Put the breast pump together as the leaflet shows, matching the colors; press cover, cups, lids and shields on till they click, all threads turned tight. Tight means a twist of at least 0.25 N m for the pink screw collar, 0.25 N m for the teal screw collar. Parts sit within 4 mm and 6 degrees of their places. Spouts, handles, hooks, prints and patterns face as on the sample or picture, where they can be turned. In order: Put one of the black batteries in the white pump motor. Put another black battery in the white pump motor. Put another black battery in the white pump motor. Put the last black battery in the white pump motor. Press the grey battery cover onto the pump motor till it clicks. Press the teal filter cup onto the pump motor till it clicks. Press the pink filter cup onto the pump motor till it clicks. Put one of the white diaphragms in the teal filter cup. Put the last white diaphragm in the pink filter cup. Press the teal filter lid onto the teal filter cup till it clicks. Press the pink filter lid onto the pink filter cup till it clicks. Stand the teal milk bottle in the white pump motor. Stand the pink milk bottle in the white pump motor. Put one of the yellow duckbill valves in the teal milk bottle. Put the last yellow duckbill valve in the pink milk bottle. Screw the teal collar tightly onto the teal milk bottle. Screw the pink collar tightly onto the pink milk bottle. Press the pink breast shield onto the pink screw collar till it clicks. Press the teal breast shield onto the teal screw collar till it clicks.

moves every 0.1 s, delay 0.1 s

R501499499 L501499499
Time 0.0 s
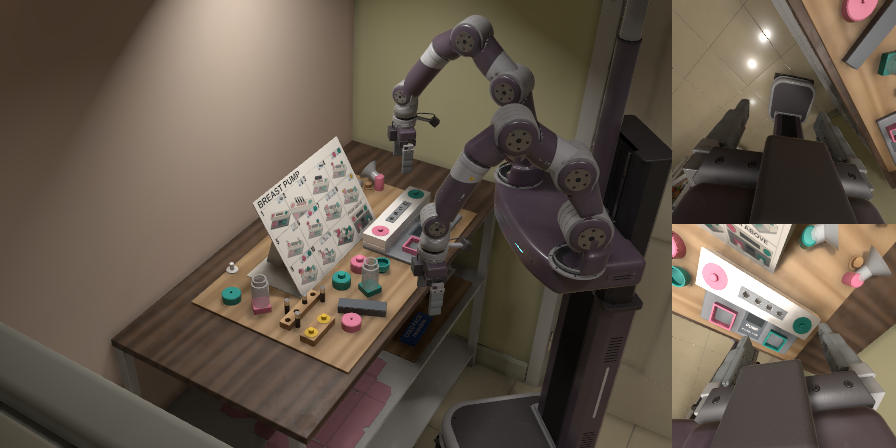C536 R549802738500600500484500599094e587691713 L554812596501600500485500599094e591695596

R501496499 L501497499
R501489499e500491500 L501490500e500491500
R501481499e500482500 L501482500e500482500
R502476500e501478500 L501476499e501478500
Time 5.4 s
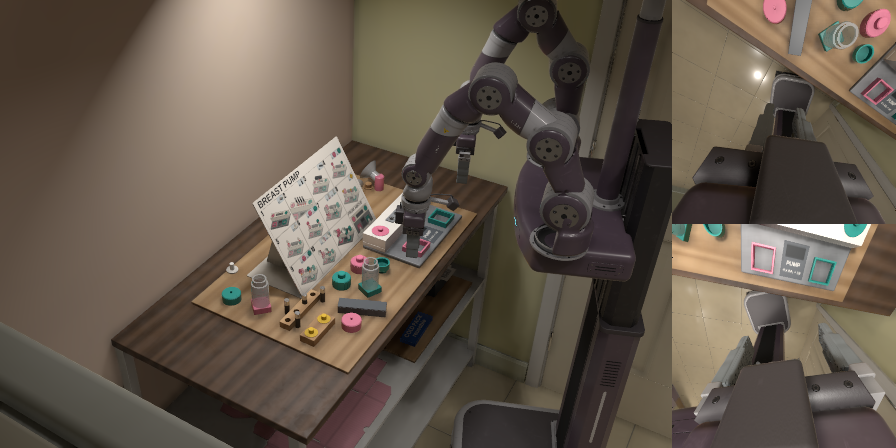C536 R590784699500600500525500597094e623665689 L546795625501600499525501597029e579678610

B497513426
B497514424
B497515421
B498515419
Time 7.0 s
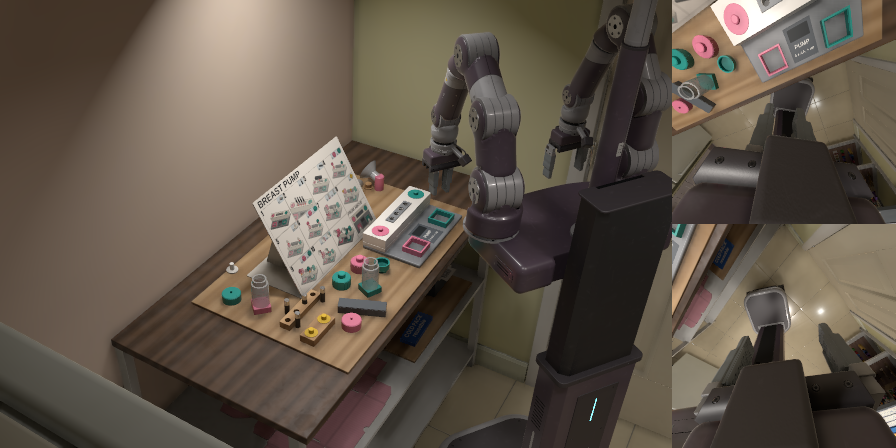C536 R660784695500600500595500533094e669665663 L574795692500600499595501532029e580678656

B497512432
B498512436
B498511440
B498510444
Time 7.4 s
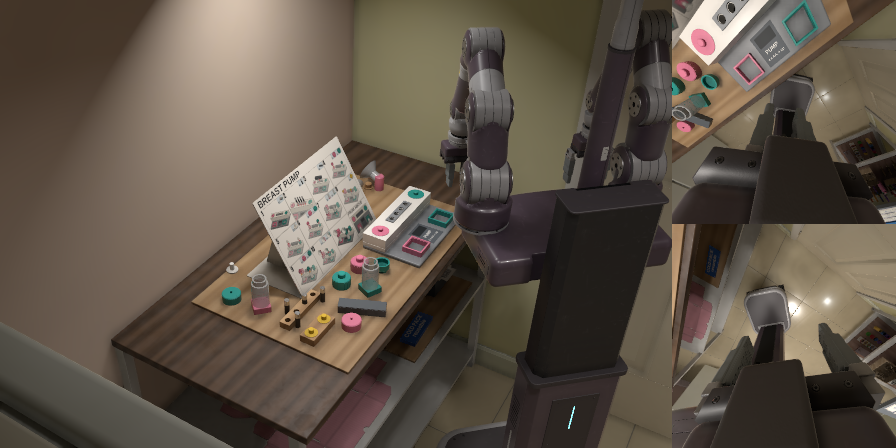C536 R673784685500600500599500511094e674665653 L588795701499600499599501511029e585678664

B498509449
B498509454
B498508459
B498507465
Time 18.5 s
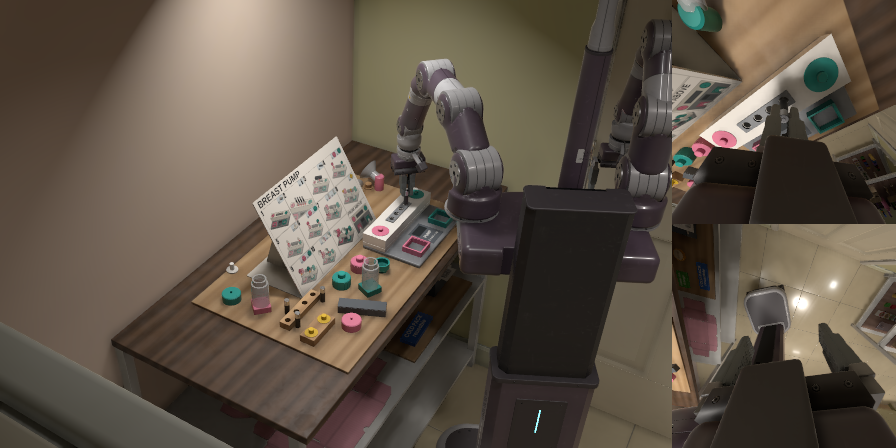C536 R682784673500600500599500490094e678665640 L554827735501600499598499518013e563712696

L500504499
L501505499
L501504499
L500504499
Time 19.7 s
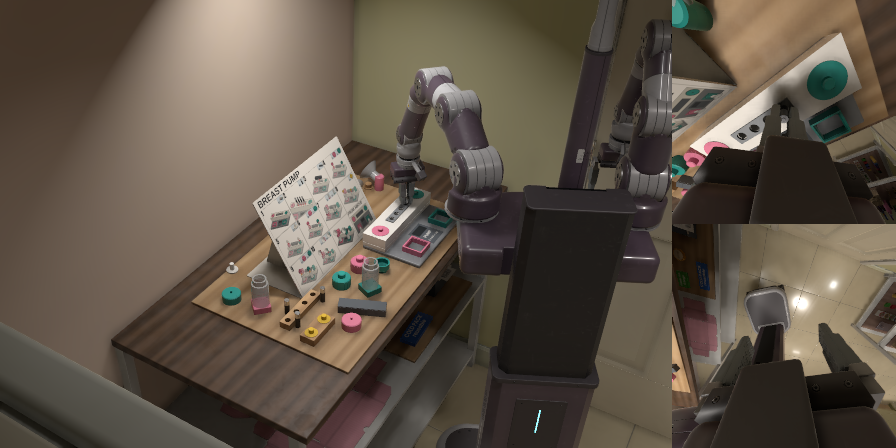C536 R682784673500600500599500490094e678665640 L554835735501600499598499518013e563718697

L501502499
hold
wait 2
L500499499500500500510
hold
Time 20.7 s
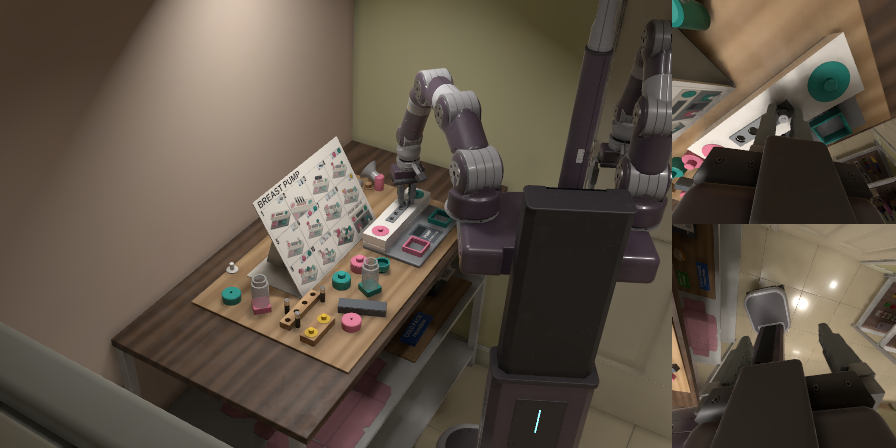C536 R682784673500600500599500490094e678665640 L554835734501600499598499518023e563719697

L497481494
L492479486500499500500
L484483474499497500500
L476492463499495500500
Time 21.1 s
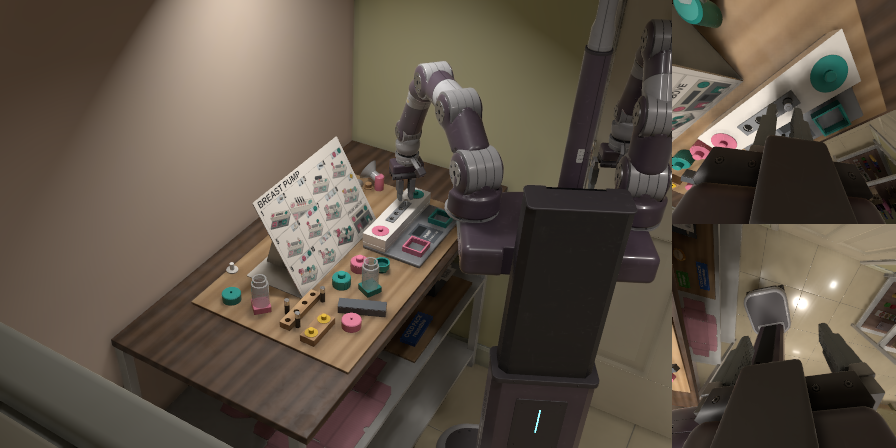C536 R683784673500600500599500490094e678665640 L551827731501600500598499519023e560710693

L471498457500495500500
L470501455500495500500
L470501455500494501506
L471501455499494501500
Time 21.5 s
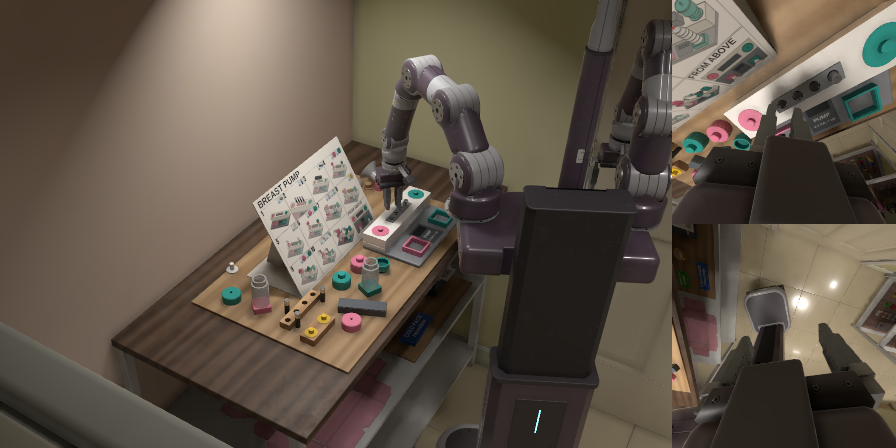C536 R682784673500600500599500490094e678665640 L538827712501600500596499527023e549705685

L471501455499495500500
L471501455500495500500
Re500500499 L471501454500494501500e471496477
L470501454499494501500
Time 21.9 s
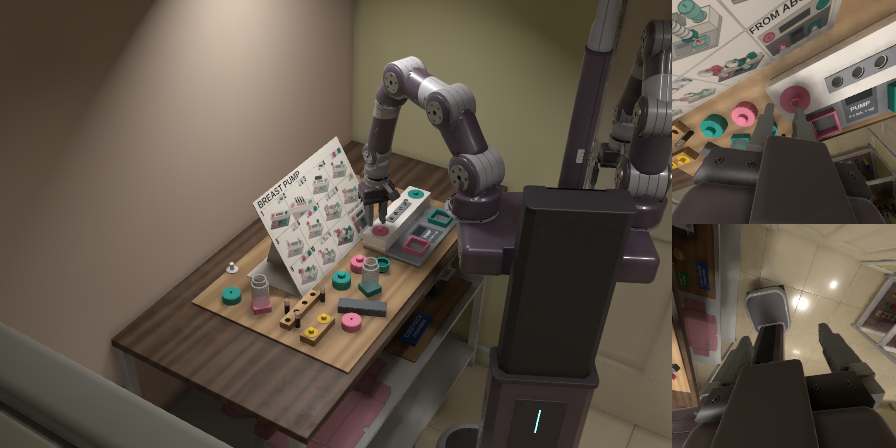C536 R682784673500600500599500490094e678665640 L524827691501600500593499536029e537703675

L470501455499495500500
L470501455499495501500
L471501454499494501500
L471501454500494501500
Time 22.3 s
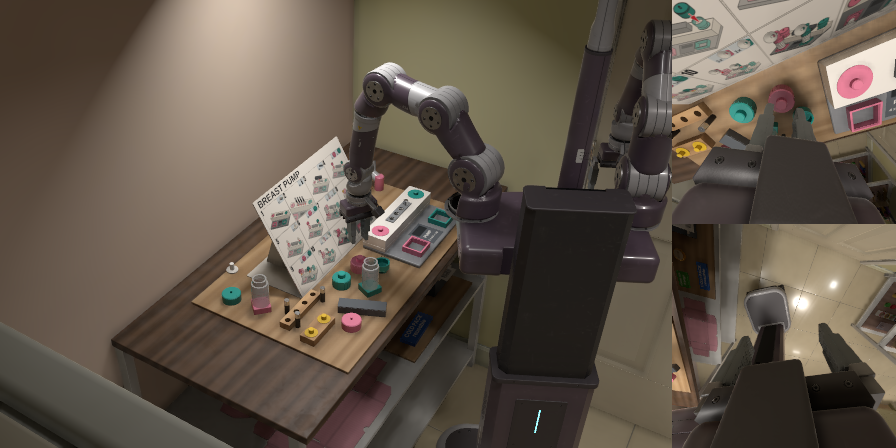C536 R682784673500600500599500490094e678665640 L512828674501600500591499542029e525703662

L470501455500495501500
L470501455499495501500
L470501454499494501500
L471501455499494500500
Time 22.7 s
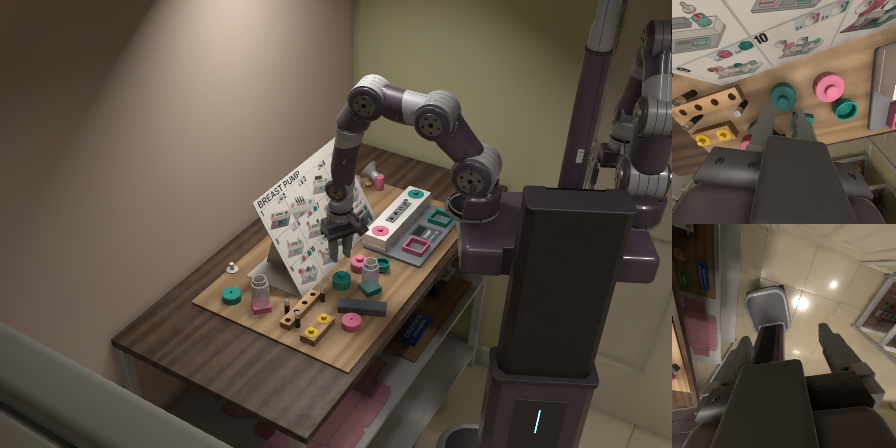C536 R682784673500600500599500490094e678665640 L499829655501600500587499550029e517704646

L471500455499495500500
L470501455499495501500
L470501455499494501500
L471501455499494501500
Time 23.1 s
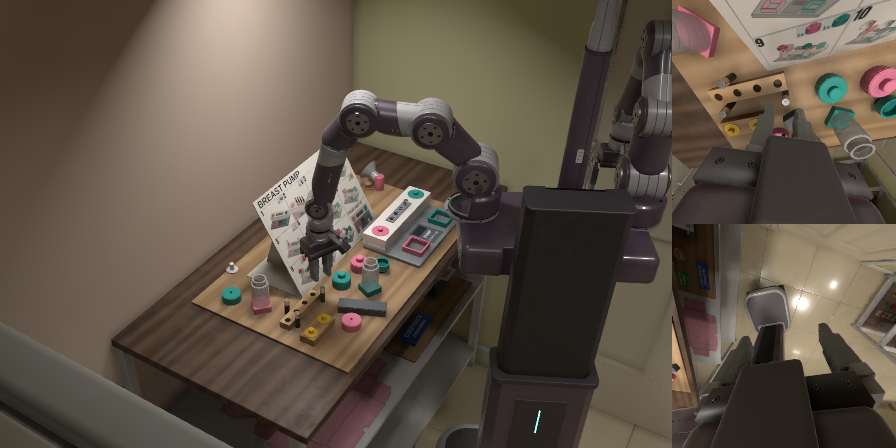C536 R682784673500600500599500490094e678665640 L486830636501600500582499557029e511708631

L473501458499495501500
L476502463499496501500
L482504472500497501500
L489506483500498501500
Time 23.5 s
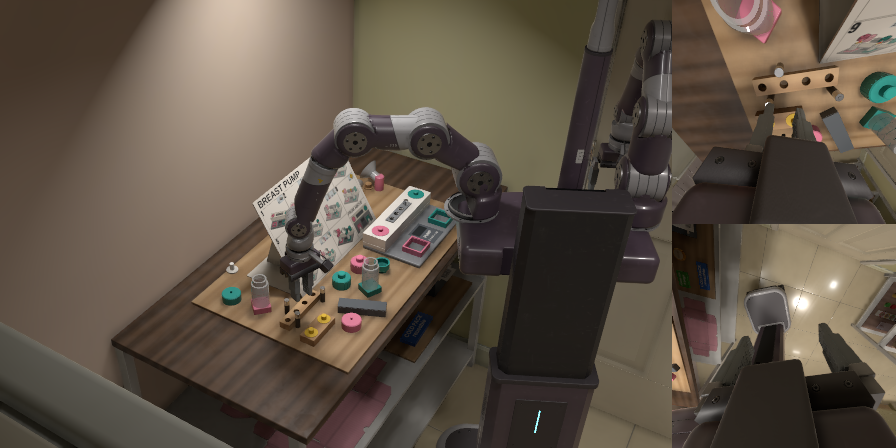C536 R682784673500600500599500490094e678665640 L475831619501600500578499563029e508713620

L494506492
L498503498499499500500
hold
hold
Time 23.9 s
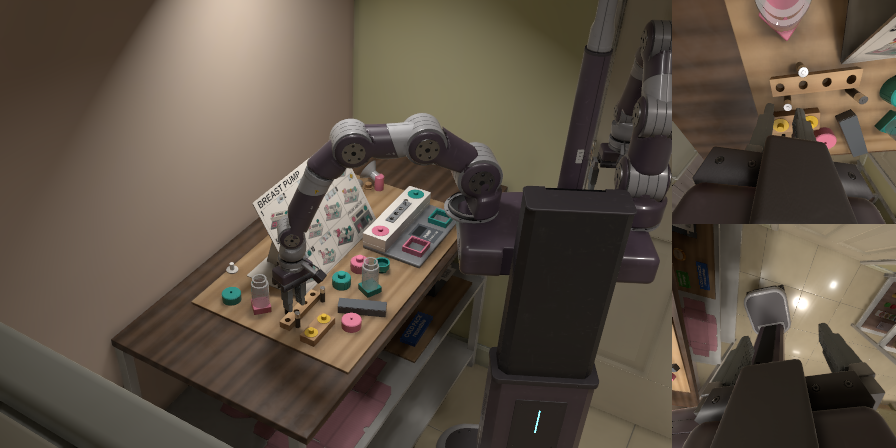C536 R682784673500600500599500490094e678665640 L472833616501600500577499564029e507715619

hold
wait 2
L501499501
hold
hold
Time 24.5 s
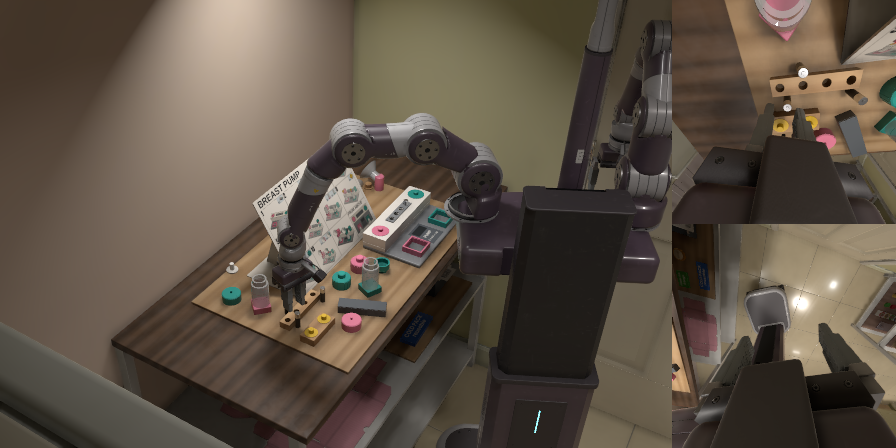C536 R682784673500600500599500490094e678665640 L472833616501600500577500564029e507715619

hold
L504504500500500501500
L507510501
L506514501
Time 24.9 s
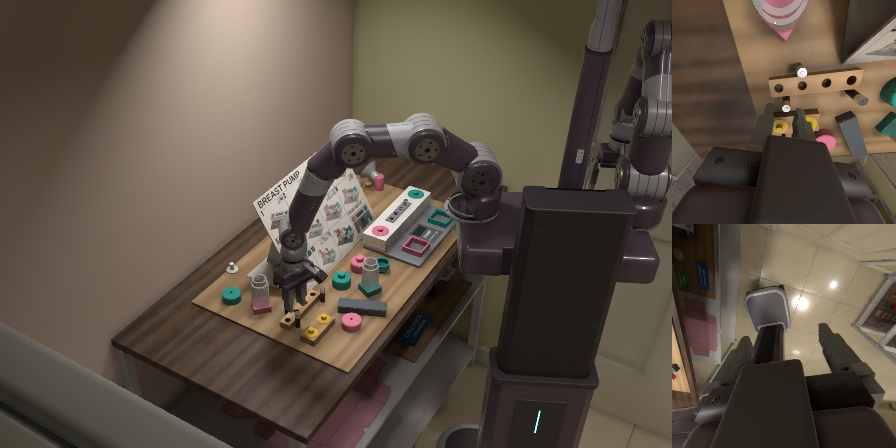C536 R682784673500600500599500490094e678665640 L473835616500600500577500564029e507716619

L503516501
L502514500
L501510500
L501505500
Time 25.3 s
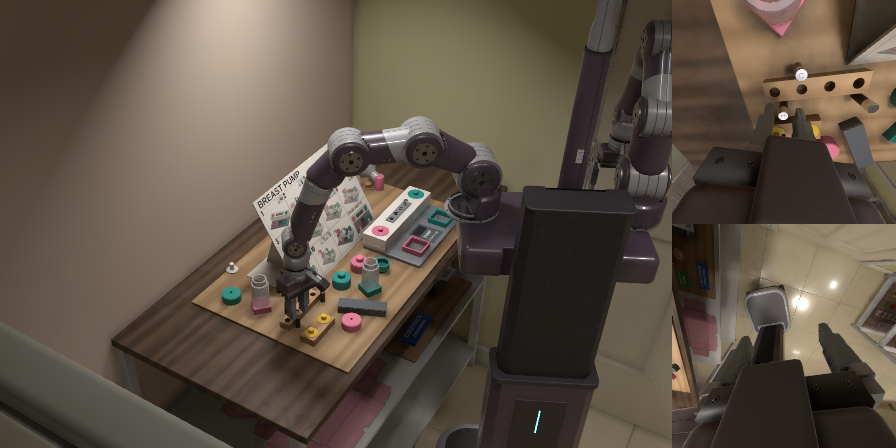C536 R682784673500600500599500490094e678665640 L474841616500600500577500564029e506722619

L501501500
hold
L501499500500500500480
hold
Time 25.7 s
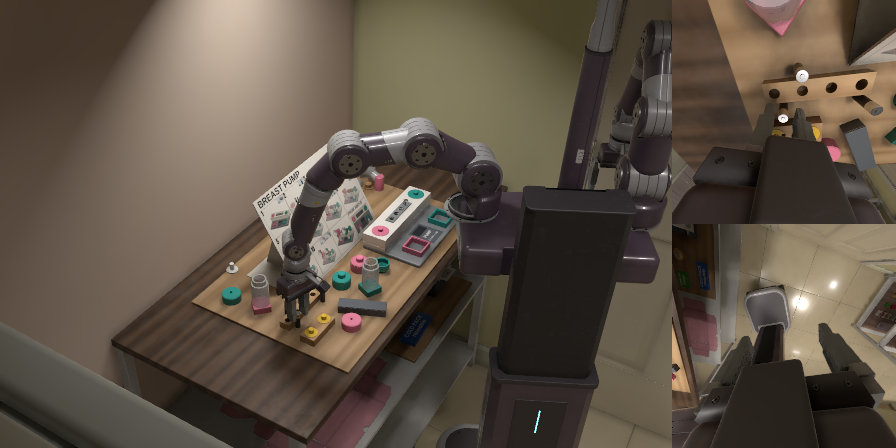C536 R682784673500600500599500490094e678665640 L474842616500600500577500564014e506722619

hold
hold
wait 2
L501491500
L502482501
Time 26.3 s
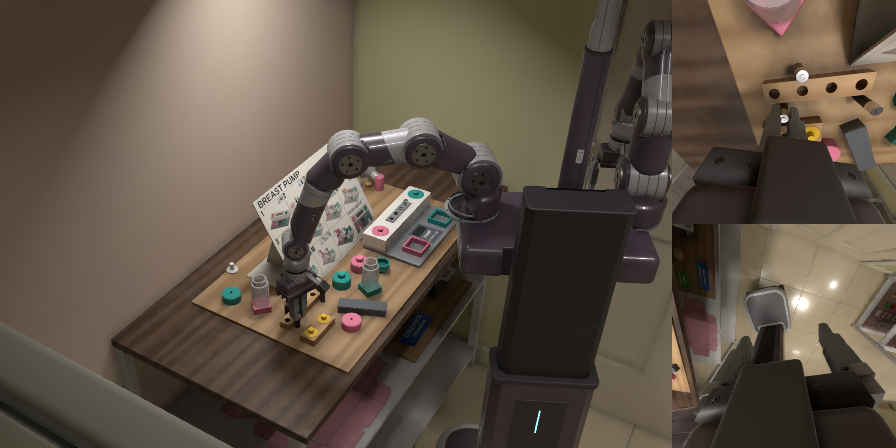C536 R682784673500600500599500490094e678665640 L474840616500600500577500564013e506721619

L504475504500501500500
L508472510500502500500
L516474523500504500500
L524479536500506500500
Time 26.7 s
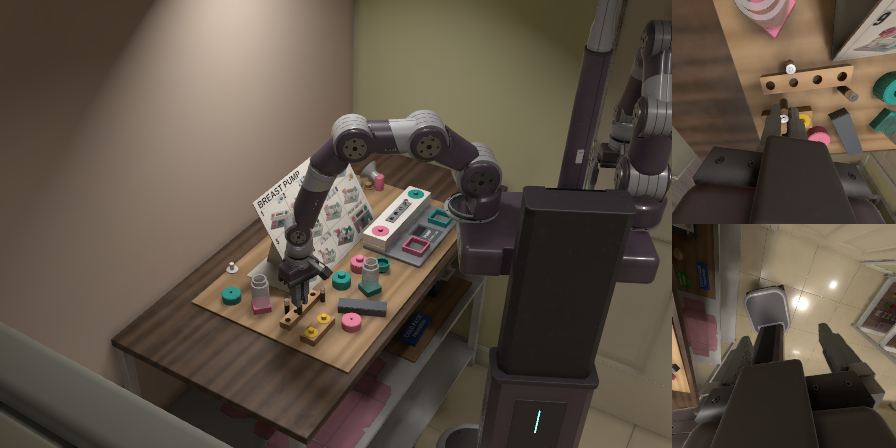C536 R682784673500600500599500490094e678665640 L478830621499600500579501562013e510710623

L528483542501507499500
L529486543501508499500
L530490543500508499500
L531493544500508499500
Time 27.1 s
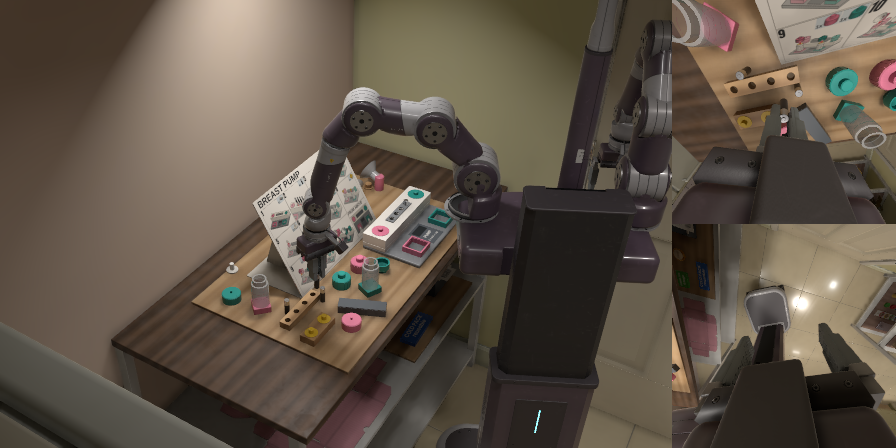C536 R682784673500600500599500490094e678665640 L490824639499600499585501552013e516701636

L531495545501508499500
L530496545501508500500
L531497545501508500500
L531496545501508499500
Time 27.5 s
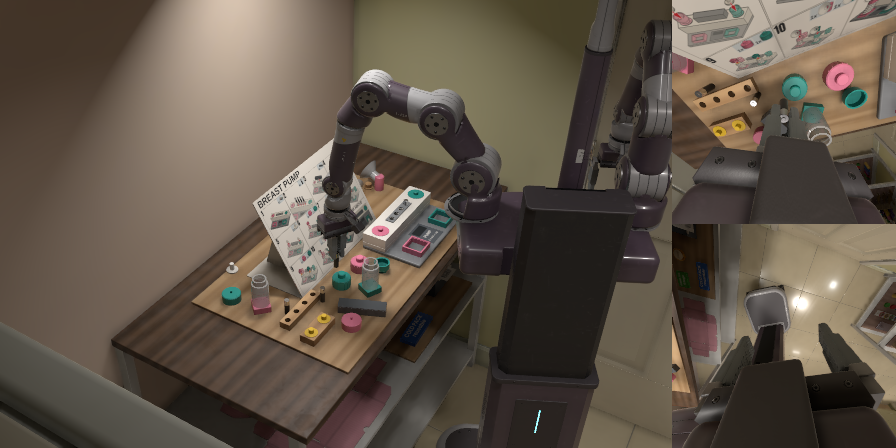C536 R682784673500600500599500490094e678665640 L505822661499600499591501540013e523698651

L531496544501508499500
L531496544501508500500
L531496544500508499500
L531496544500508499500
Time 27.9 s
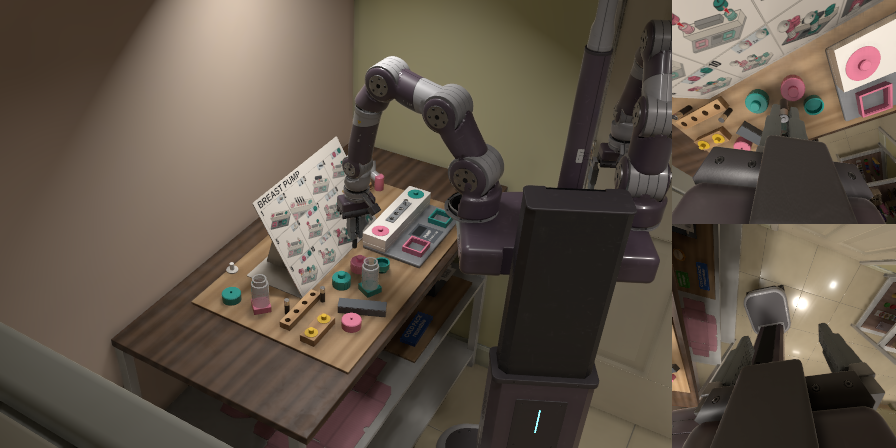C536 R682784673500600500599500490094e678665640 L516820678499600499595501531013e533696665

L531497545501508499500
L530497545501508499500
L531496544501508499500
L531496544501508500500
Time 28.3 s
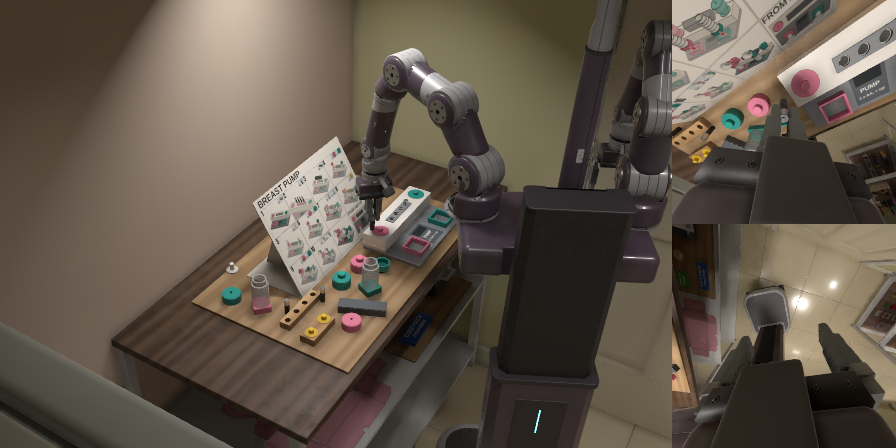C536 R682784673500600500599500490094e678665640 L529819697500600499598500519013e544697677

L531496544501508500500
L530496544501508499500
L530497544501508499500
L529498543500508499500
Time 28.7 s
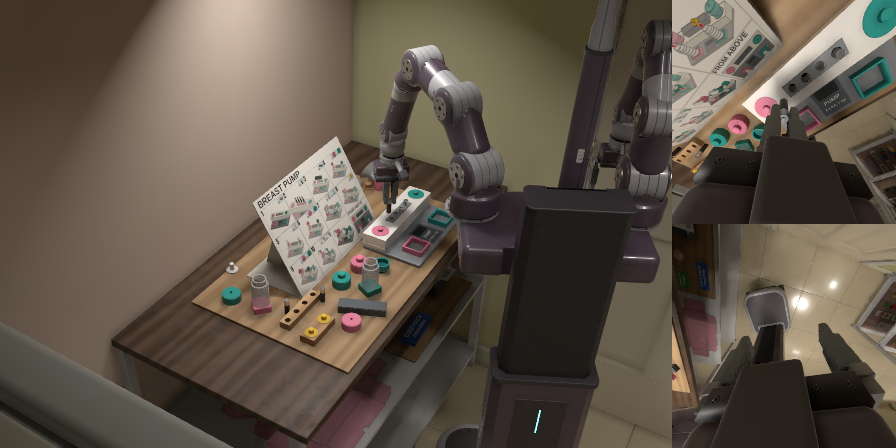C536 R682784673500600500599500490094e678665640 L542818716499600499600501507013e555699686

L525504535500506499500
L519511526501504500500
L510514514501503500500
L503513504
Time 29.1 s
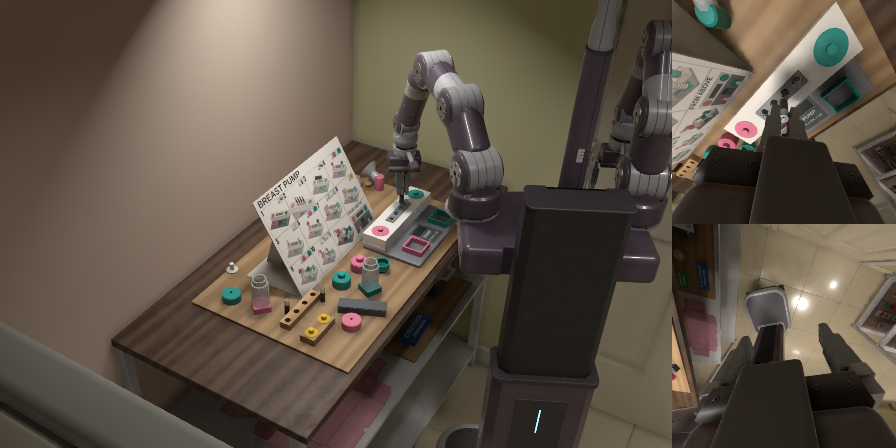C536 R683784673500600500599500490094e678665639 L550822728500600499600500500013e561706692

L500508500
L500502499
hold
hold
hold
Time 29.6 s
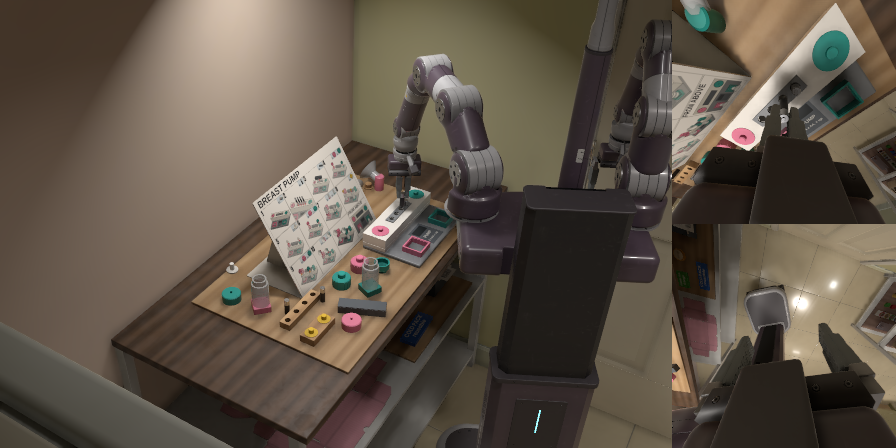C536 R683784673500600500599500490094e678665639 L550824728500600499600500500013e561708693

hold
L500499498
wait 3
L500500499
L500502499500500499500
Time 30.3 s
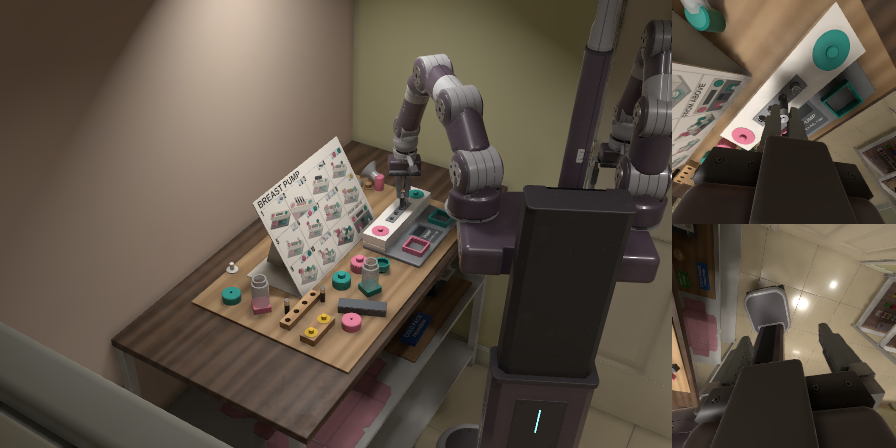C536 R682784673500600500599500490094e678665639 L550824728500600499600500500013e561708693

L500504499
L499505499
L499505499
L500504499
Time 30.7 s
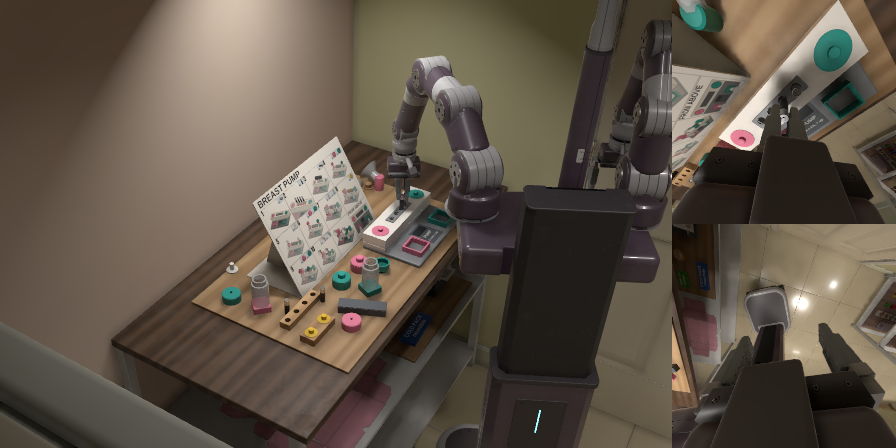C536 R682784673500600500599500490094e678665639 L550827728501600499600499500013e560710694

L501504499
L501504499
L501504499
L500505499
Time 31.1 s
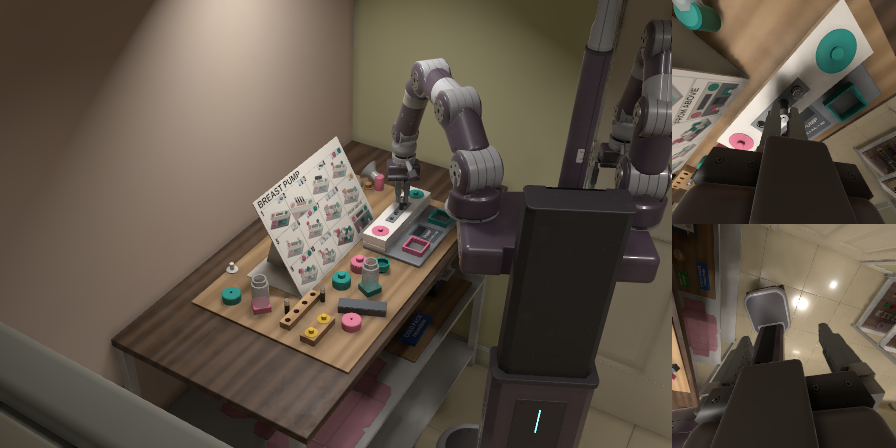C536 R682784673500600500599500490094e678665639 L550829728501600499600499500013e560712694

L500505499
L500504499
L501504499
L501504499
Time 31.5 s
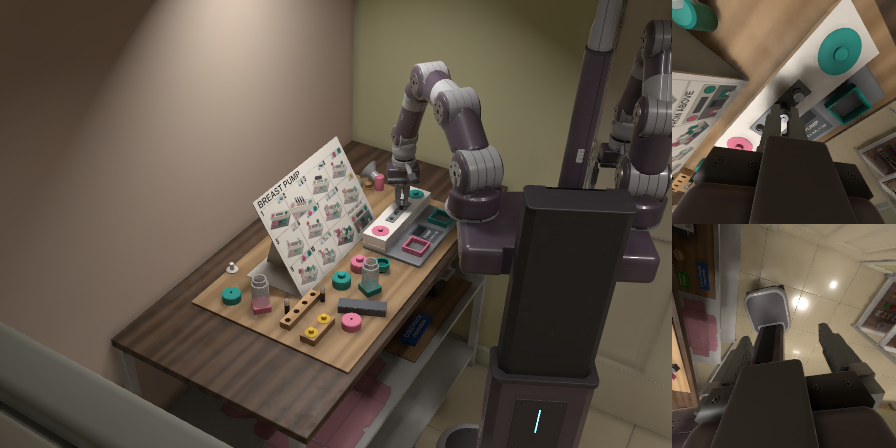C536 R682784673500600500599500490094e678665639 L550832728501600499600499500013e560714695

L500504499
L500504499
L501504499
L501504499
